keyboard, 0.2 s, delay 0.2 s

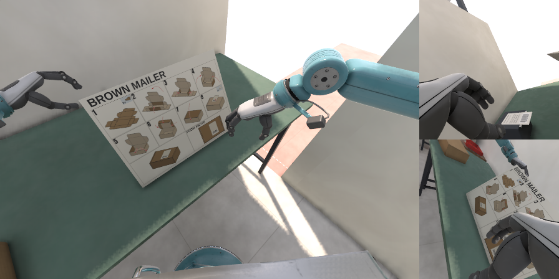R 107 358 291, 0 100 0, -97 0 22, 70, tips 15 4 124, 21 89 125, 4 89 126. L -404 304 396, 51 72 47, -13 60 -79, 42, tips 15 -19 124, 21 -75 125, 4 -75 125. Base. Camera 513, 0 80 60, 100 0 0

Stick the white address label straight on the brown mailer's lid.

R> x1 L> d15 f10 w19 e1 l1 x1
